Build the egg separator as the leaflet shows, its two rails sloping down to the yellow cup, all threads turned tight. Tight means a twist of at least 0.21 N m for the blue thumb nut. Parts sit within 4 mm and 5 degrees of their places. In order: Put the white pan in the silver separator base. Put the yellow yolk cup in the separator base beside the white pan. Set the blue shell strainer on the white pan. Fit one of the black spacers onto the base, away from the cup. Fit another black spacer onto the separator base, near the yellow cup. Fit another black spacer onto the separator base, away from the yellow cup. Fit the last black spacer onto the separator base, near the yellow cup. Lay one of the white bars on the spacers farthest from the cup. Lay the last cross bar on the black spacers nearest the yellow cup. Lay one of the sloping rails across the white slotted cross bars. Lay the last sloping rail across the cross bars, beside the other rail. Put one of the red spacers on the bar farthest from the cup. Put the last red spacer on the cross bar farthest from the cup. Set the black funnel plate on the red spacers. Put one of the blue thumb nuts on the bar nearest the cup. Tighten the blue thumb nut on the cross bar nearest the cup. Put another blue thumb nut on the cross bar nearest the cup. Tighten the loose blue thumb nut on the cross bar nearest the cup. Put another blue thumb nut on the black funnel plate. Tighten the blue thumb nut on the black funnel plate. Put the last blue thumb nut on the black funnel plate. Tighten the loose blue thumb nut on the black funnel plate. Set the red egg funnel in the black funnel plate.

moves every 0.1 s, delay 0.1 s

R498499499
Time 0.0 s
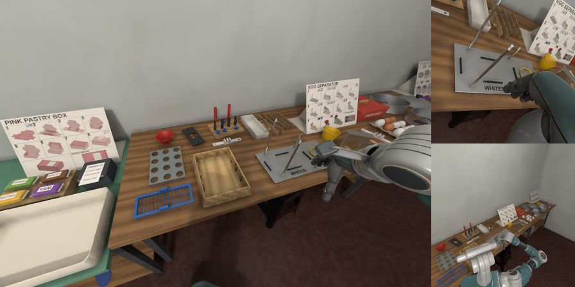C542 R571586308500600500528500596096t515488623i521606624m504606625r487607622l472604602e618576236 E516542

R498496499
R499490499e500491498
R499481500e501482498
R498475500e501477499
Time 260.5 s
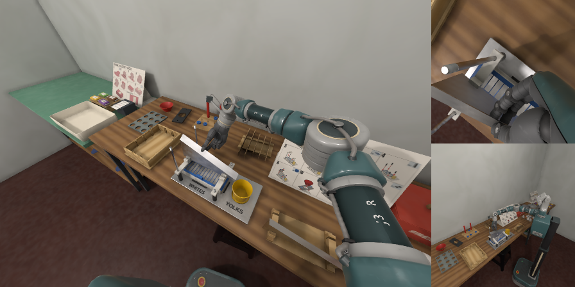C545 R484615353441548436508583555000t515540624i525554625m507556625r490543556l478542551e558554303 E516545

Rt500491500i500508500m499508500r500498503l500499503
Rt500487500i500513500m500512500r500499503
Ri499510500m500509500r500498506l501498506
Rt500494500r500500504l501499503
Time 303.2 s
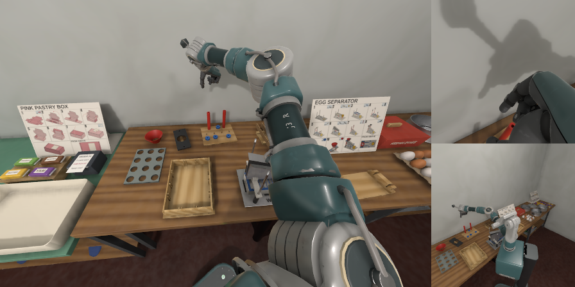C546 R485580435477594525569497573022t515521624i515572625m506543575r490540567l478539560e529532336 E465545

hold
hold
hold
R500518498
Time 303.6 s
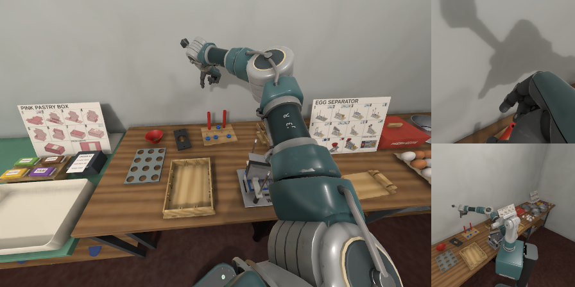C546 R485580435477594525569497573022t515521624i515572625m506543575r490540567l478539560e529532336 E465545

R501538498
R502550499
R502548499e500528507
R501546498
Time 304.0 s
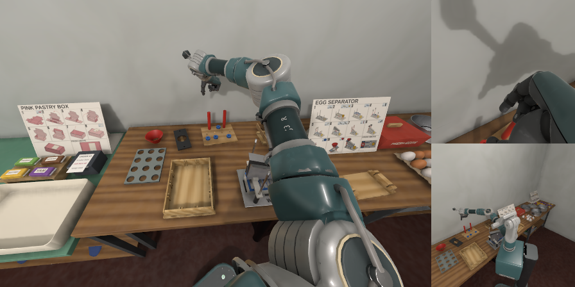C546 R486592435477594525569497573022t515521624i515572625m506543575r490540567l478539560e530537337 E465545

R501543498
R501536498
R501530498
R501524498
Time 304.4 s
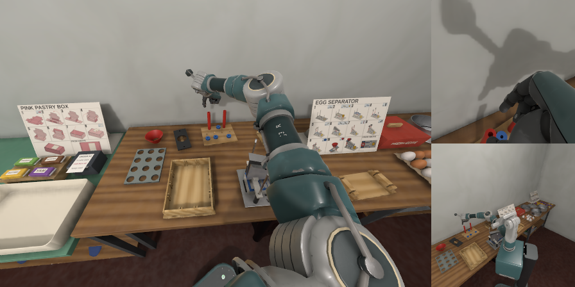C546 R486610435477594525569498573022t515521624i515572625m506543575r490540567l478539560e530546339 E465545

R500519498
R500511498
hold
hold
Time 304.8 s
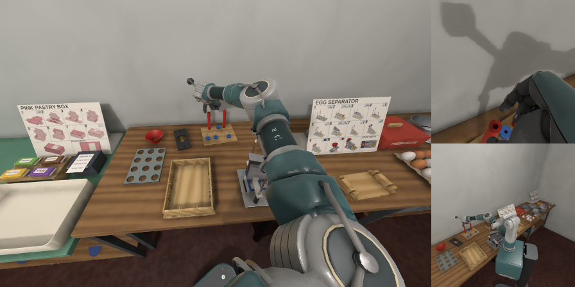C546 R486618435476594525569498573022t515521624i515572625m506543575r490540567l478539560e529551339 E465545

hold
hold
R500498498
R500497498
hold
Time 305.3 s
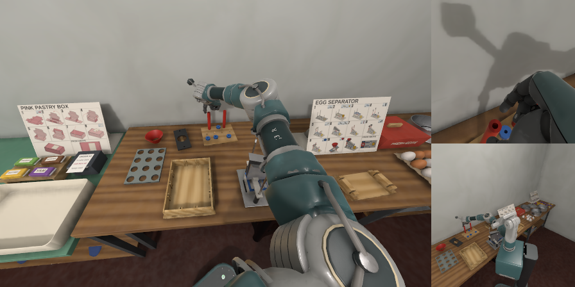C546 R486618435477594525569498573022t515521624i515572625m506543575r490540567l478539560e529551339 E465545

hold
hold
R499515499
R499531500500501499500
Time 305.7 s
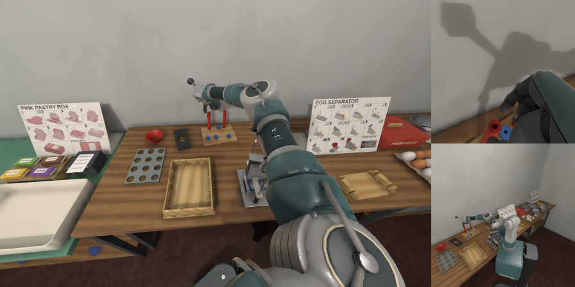C546 R486618435476594525569498573022t515521624i515572625m506543575r490540567l478539560e529550339 E465545

R499536499
R499527499
R500519498
R500515497
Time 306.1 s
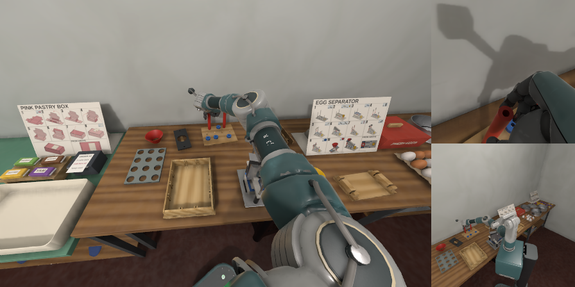C546 R486631436477594525569497572022t515521624i515572625m506543575r490540567l478539560e525558339 E465545

R500513497
R500511498
R500507498
hold
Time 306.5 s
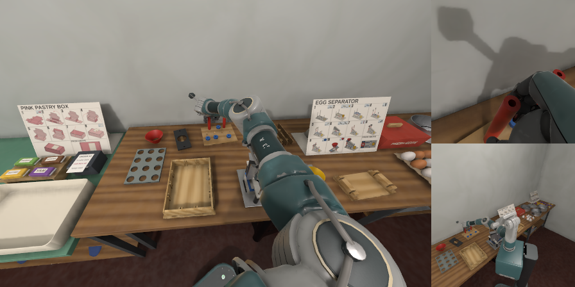C546 R486637436477594525569497572022t515521624i515572625m506543575r490540567l478539560e523562339 E465545

R500499497
hold
hold
Rt500505500i500495500
hold
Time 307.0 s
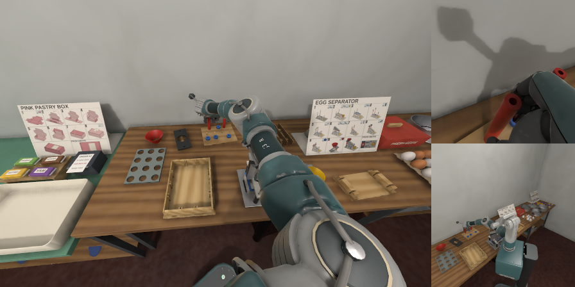C546 R486637436477594525569497572022t515521624i515572625m506543575r490540567l478539560e522562339 E465545

Rt500505500i500495500
Rt500504500i500495500
Rt500504500i500495500
Rt500504500i500495500
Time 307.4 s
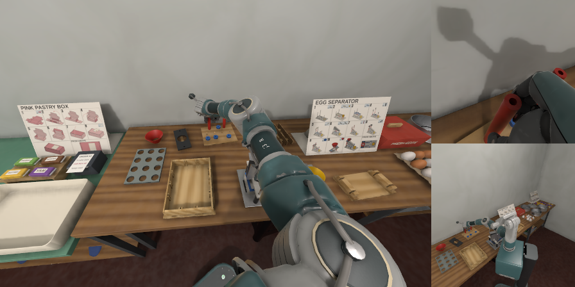C546 R486637436477594525569497572013t515527624i515567626m506543575r490540567l478539560e522562339 E465545

Rt500504500i500495500
Rt500504500i500495500
Rt500503499i500496499r500500499
Rt500509497i501491497m500500498r500500498l501500498
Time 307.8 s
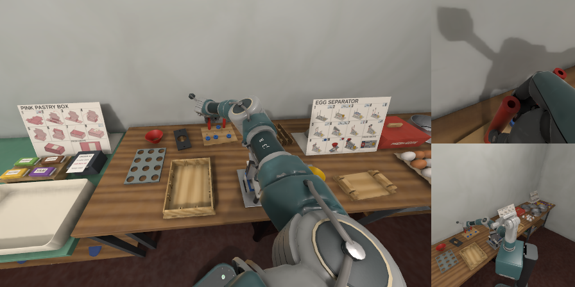C546 R486637436477594525569497572007t515530625i515562626m506543575r490540567l478539560e522562339 E465545

Rt501515495i502485494m500500497r500500497
Rt502517494i503484494m500500497r500500497l501500497
Rt503517494i503484494m500500497r500500497
Rm500500497r500500497l501500498
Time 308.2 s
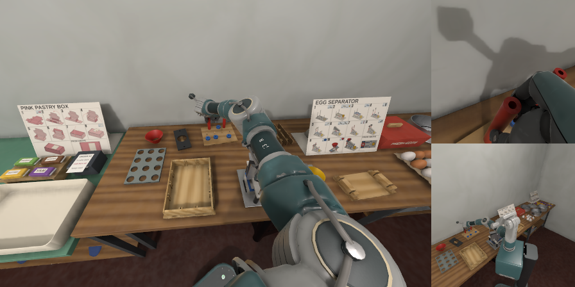C546 R486637436477594525569497572005t515532624i516560625m506544572r490540564l479539557e522562339 E465545

Rm500500497r500500497l500500498
Rt502517495m500500497r500500497l500500498
hold
R500496498m500500497r500501497l500501498
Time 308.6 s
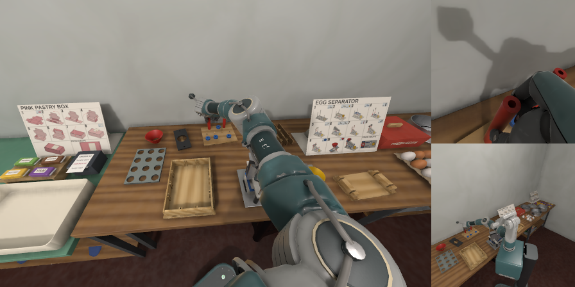C546 R486637436477594525569497572005t515532624i516560625m506544568r490540560l479540554e522562339 E465545

R500488497
R500476496m500500497l500501498
R500461493500498500500
R499451488500495500500t504517494m500501498r500501499l500501499
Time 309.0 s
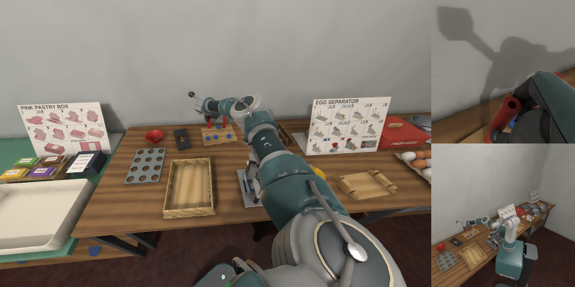C546 R486633435478594525569497572005t514532624i516560625m506544565r490541557l478541552e524559339 E465545

R497447480500491500500
R495449473500488500500
R494451470500487500500t503517495m500500499r499501499
R493451470499487500500
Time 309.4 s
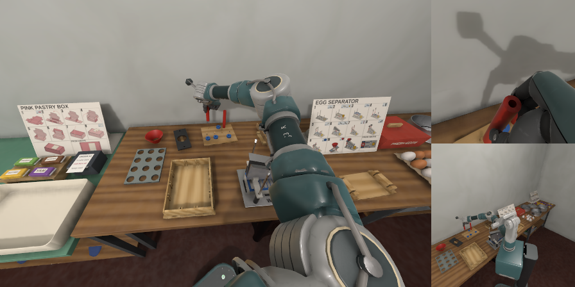C546 R485613429475594523561497579005t515532624i516560625m506545563r490541557l478542551e537546338 E465545

R493451470499487500500e528476490
R493451470499486500500e526478489
R493451470500486500500
R493450470500486500500
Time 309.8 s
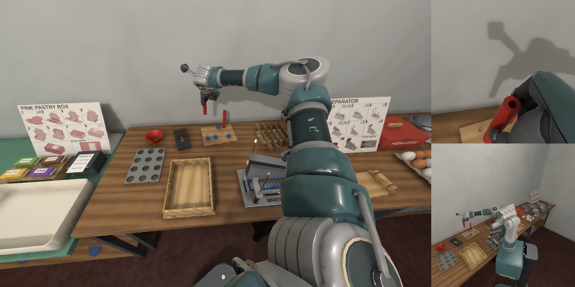C546 R482593417471594518546497589005t515532624i516560625m506545562r490542556l478542551e550535334 E465545

R493452468499486500500
R492454467499485500500
R491461463499483500500
R491469460500481500500
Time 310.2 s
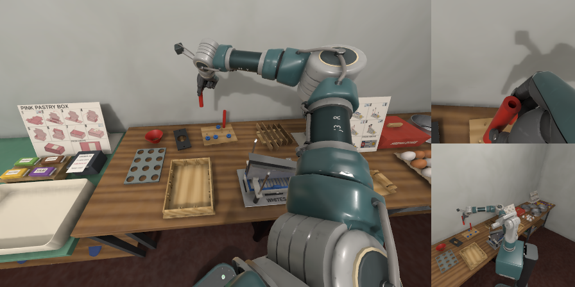C546 R479574405468594512527497596005t515532624i516560625m506545562r490542556l478542551e559530330 E465545

R491481457500480500500
R490488457500480500500e519501491
R489495458499480500500
R489498458499480500500
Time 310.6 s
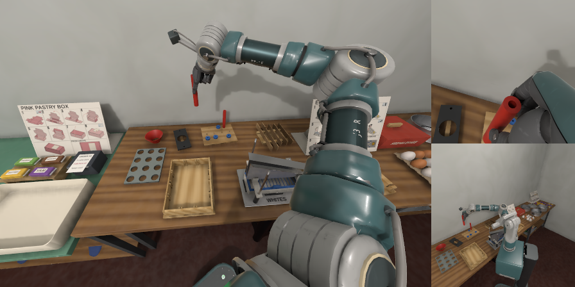C546 R476565389466594504501496600005t515532624i516560625m506545562r490542556l478542551e567529326 E465545

R489500458499480500500
R490499457500480500500
R490500457500481500500
R490499457500481500500
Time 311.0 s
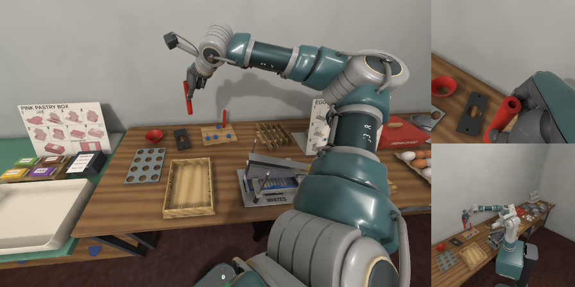C546 R472564372467594494473497596005t515532624i516560625m506545562r490542556l478542551e573532324 E465545

R489500458499480500500
R489500458499480500500e506502497
R489500458500480500500
R489499457500480500500
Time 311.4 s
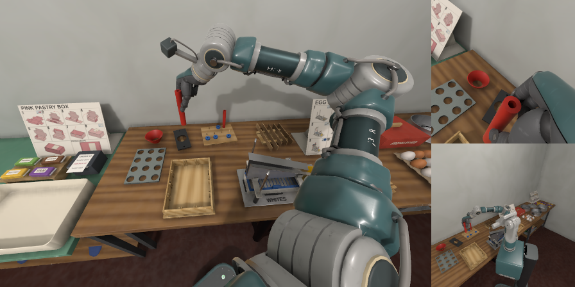C545 R468565355470594485448497586005t515532624i516560625m506545562r490542556l478542551e575533323 E465545

R489499457500480500500
R490499460500482500500
R493500473500488500500
R497500488
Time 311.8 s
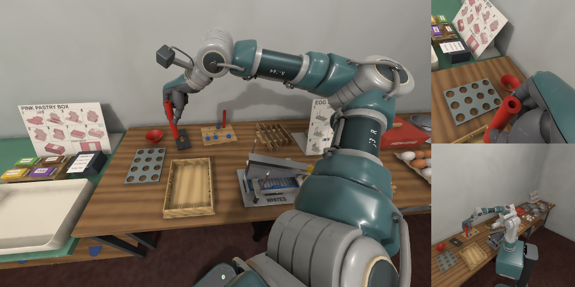C545 R464565338475594478427497569005t516532624i516560625m506545562r490542556l478542551e575533323 E465545

R500500497499499500500
hold
R500499499
B499498498
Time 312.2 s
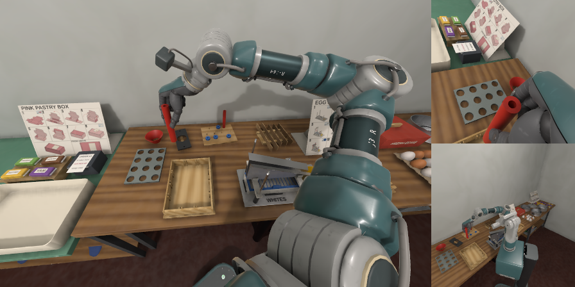C545 R463565335476594476424497565005t516532624i516560625m506545562r490542556l478542551e575534323 E465545

B497491492
B494481482
B491471473
B488463465
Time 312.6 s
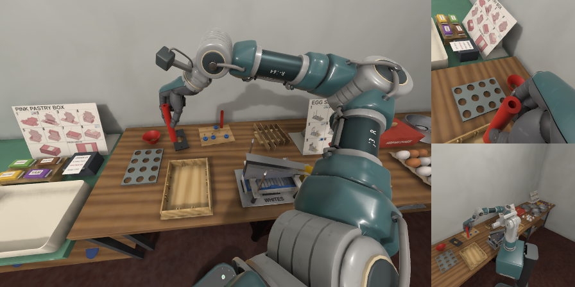C545 R464565336477594476424498565005t516532624i516560625m506545562r490542556l478542551e577534323 E465545

B485457460
B484453456
B484453456
B485456458
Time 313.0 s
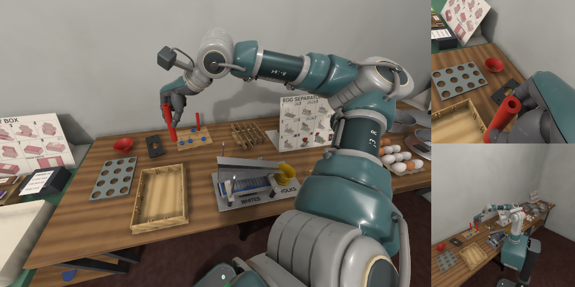C546 R464565335476594476424497565005t516532624i516560625m506545562r490542556l478542551e576534323 E465545

B486460462
B489466468
B492475476
B495485485
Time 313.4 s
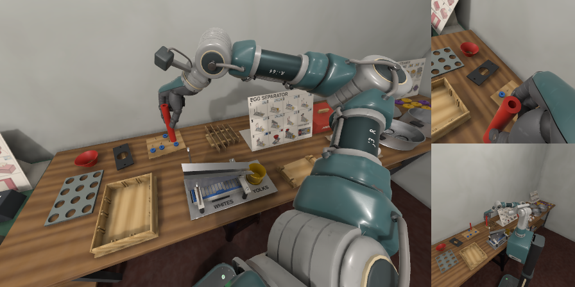C546 R463565335476594476424497565005t516532624i516560625m506545562r490542556l478542551e574533323 E465545

hold
hold
hold
hold
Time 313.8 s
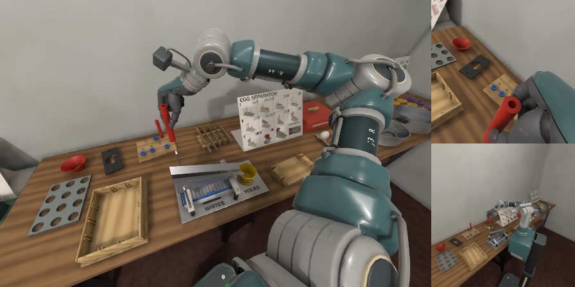C545 R462565335476594476424497565005t516532624i516560625m506545562r490542556l478542551e574533323 E465545

hold
hold
hold
hold
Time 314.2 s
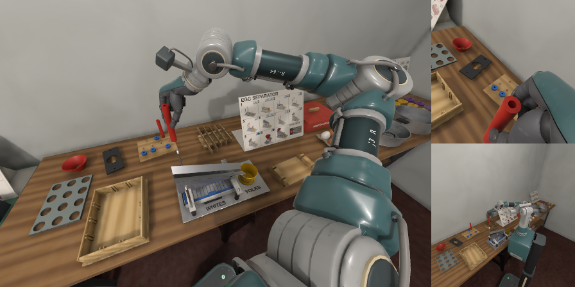C545 R463565335476594476424497565005t516532624i516560625m506545562r490542556l478542551e575534323 E465545

R499507502500500499500t504517494r500501500
R501515506
R501518508499500499500
R501514506499500499500
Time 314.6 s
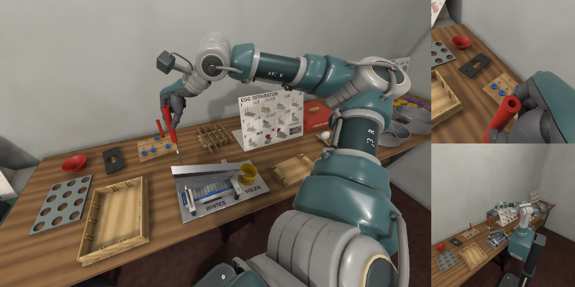C545 R464567337477594476424498565005t517532624i516560625m506545562r490543556l478542551e575535324 E465545

R500511504
R500509503500500499500
R500506502500500499500
hold
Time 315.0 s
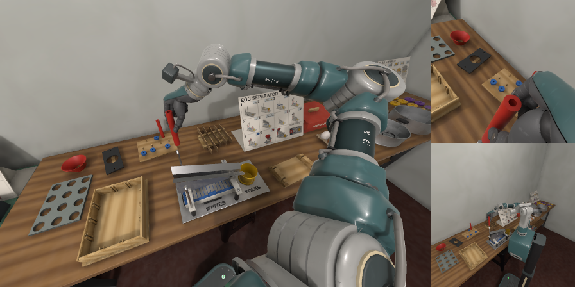C545 R464573339478594475424500565005t517532624i516560625m506545562r490543556l478542551e575536324 E465545

hold
hold
Rt501517494
hold
R499500498
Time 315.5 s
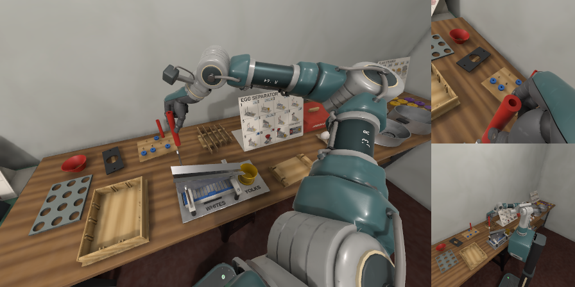C545 R464573340479594475424500565005t517532624i516560625m506545562r490543556l478542551e575536324 E465545

hold
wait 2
R499502496
R498505493501500500500
R498506492
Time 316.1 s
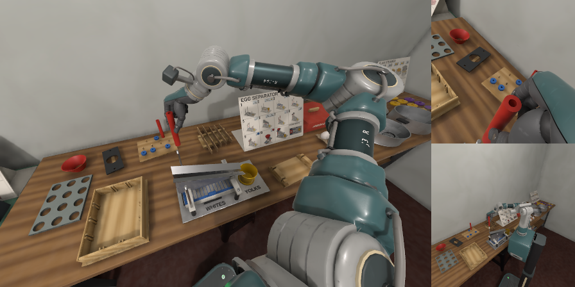C545 R464574340479594475424500565005t516532624i516560625m506545562r490543556l478542551e575536324 E465545

R498506493501500501500
R498506493501500501500
R498506494501500501500
R499503495
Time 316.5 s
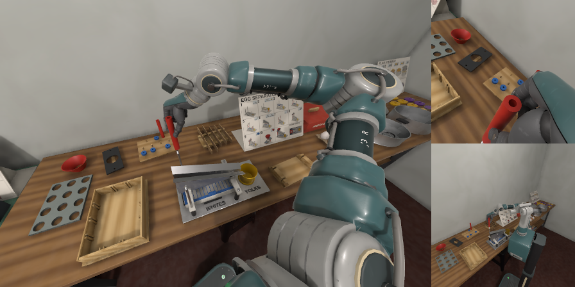C545 R463577337478594476424499565005t516532624i516560625m506545562r490543556l478542551e575537324 E465545

hold
hold
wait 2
R500501499
R500502499
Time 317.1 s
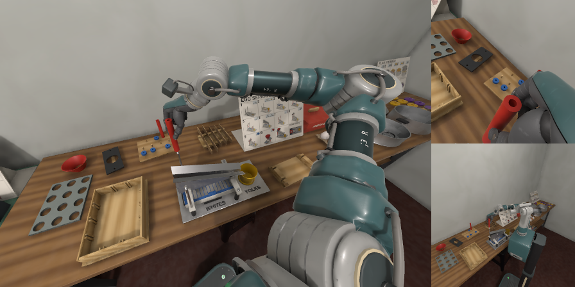C545 R463577336477595476424498565005t516532624i516560625m506545562r490543556l478542551e575538324 E465545

R500503498
R499502498
R499502498
R500502498
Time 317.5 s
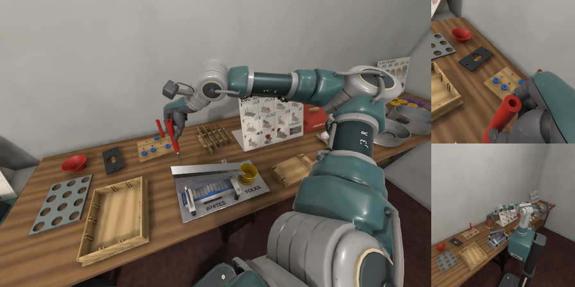C545 R463579337477595477424498565005t516532624i516560625m506545562r490543556l478542551e575538324 E465545

R500504498
R500505498
R500505498
R500504498
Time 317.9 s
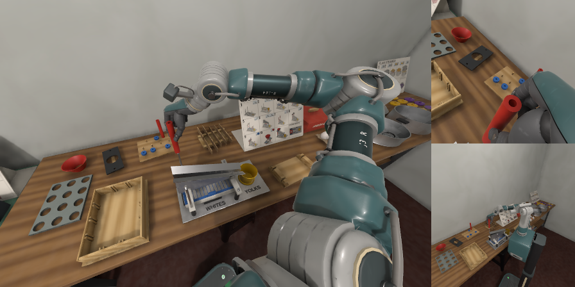C545 R463580337477594476424498565005t516532624i516560625m506545562r490543556l478542551e575539324 E465545

R499504498
R499505499t501516495
R499505499
R500503498
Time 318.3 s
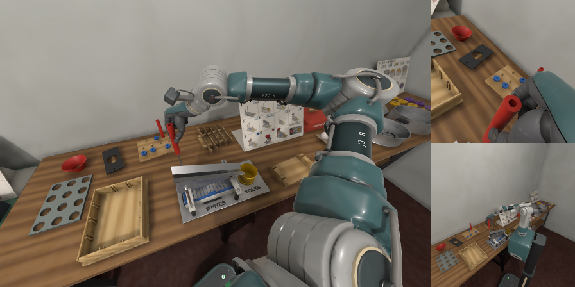C545 R463582337477595476424498565005t516532624i516560625m506545562r490543556l478542551e575539325 E465545

R500501498
R500500498
hold
hold
R500514498500500499500e500501500
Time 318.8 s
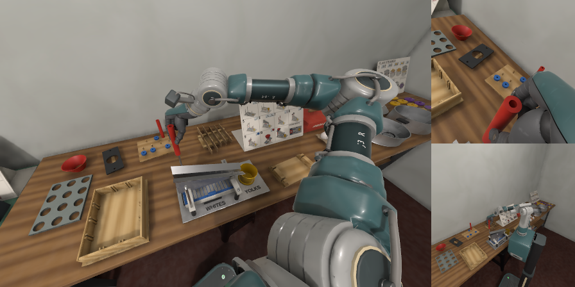C545 R463583337477594476424498565005t516532624i516560625m506545562r490543556l478542551e575540325 E465545

R500529498e499504501
R499537498500500499500
R499537499
R500536498
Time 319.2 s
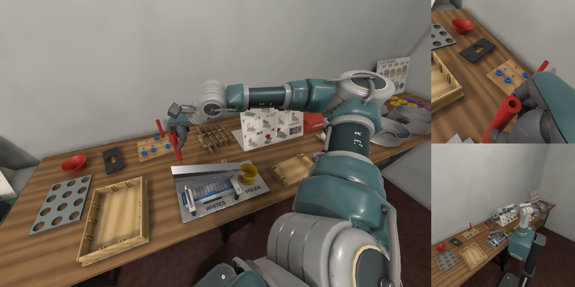C545 R463592336478595476424499565005t516532624i516560625m506545562r490543556l478542551e575541325 E465545

R500535498
R500530498
R500524499
R500519499
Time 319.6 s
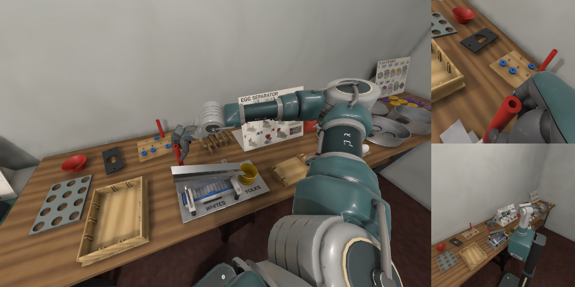C545 R463606336478595476424499565005t516532624i516560625m506545562r490543556l478542551e573545327 E465545

R500515498
R500512498
R500510498501501499500
R500509499
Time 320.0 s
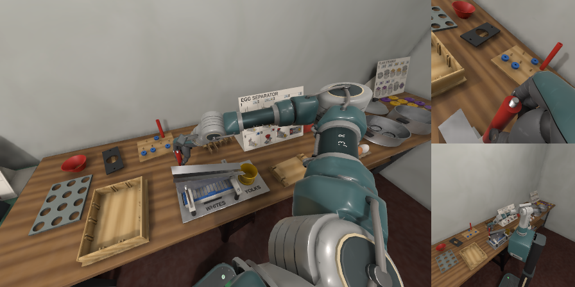C545 R463613336478595476424499565005t516532624i516560625m506545562r490543556l478542551e573547328 E465545

R499508499e499499501
R500505499
hold
hold
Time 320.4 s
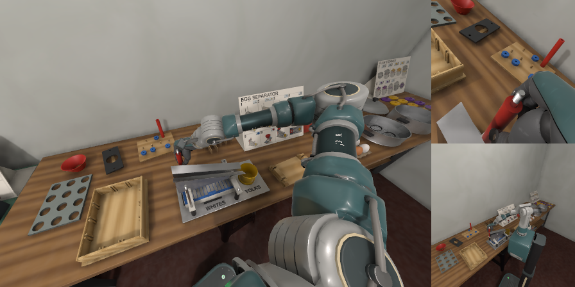C545 R463615336479595477424499565005t516532624i516560625m506545562r490543556l478542551e571547328 E465545

hold
Rt501509498i501492498
Rt500501500i500500501
Rt500499500i500501500
Rt500498500i500501500
Rt500498500i500501499
R499500498t500497500i500502500
Rt500494500i500507500m500499504r500499502l500499501
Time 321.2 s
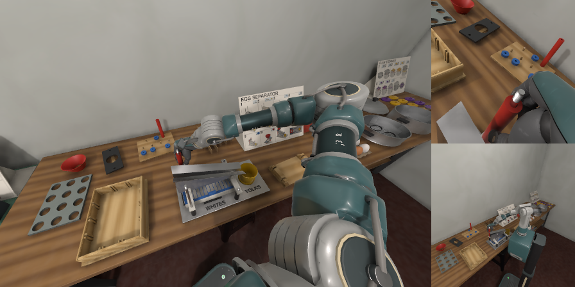C545 R463616336479595477424499566009t515530624i516563626m506545562r490543556l478542551e572547328 E465545

Rt500495500i499506500r500498506l501498505
Rm500498508r500499505l500499504
Rm500499507l500499502
Rm500500506r500500502l500500502
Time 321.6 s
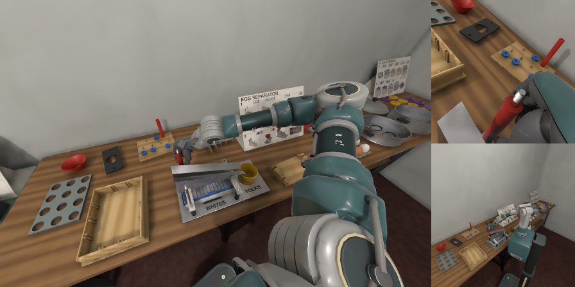C545 R463616336479595477424499566017t515524624i515569626m507543567r490541561l478540555e571547328 E465545

Rr500500502
Rr500500502
Rm500501501r500500502l501500502
R500499499r500500502
R500497499
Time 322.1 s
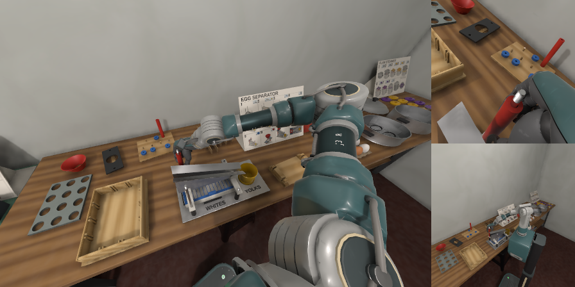C545 R463616336479595477424499566017t515524624i515569626m507543573r490541564l478540558e571547328 E465545

R502488501r500499501l500500501
R505473504
R506461505r500499501
R506457503
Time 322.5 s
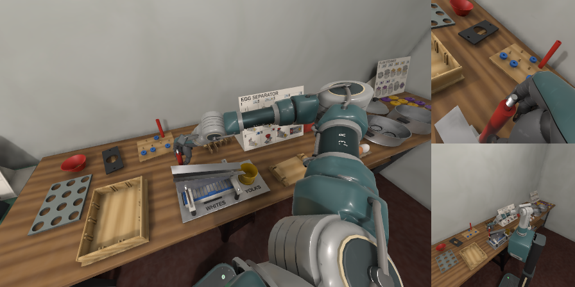C545 R464611337479595477425499566017t515524624i515569626m507544574r490540566l478540559e573546327 E465545

R503467501499499500500
R501483500
hold
hold
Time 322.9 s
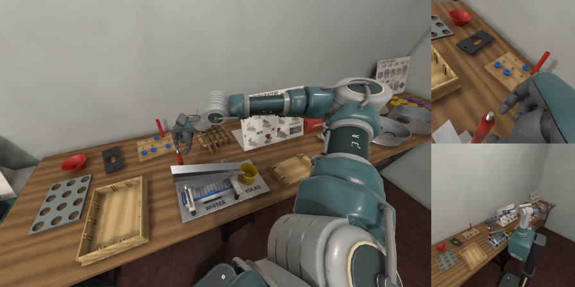C545 R466598339479595476424499565017t515524624i515569626m507544574r490540566l478540559e576544325 E465545

R499499498
R501498500500502500500t500498500i500502500
R510494514501508500500t500497500i500503500e510499494
R521491530501515501500
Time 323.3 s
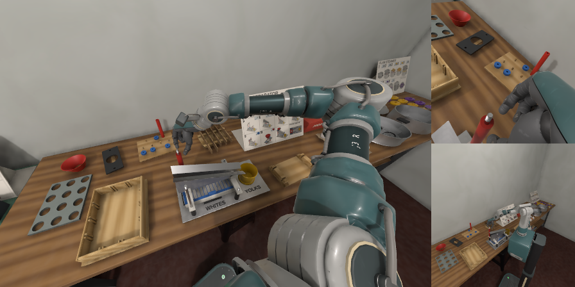C545 R466598339479595476425500566018t515524624i515570626m507544574r490540566l478540559e576544325 E465545

R528488540500520501500
R529488541500521501500
R528487541500520500500
R527488541500520500500
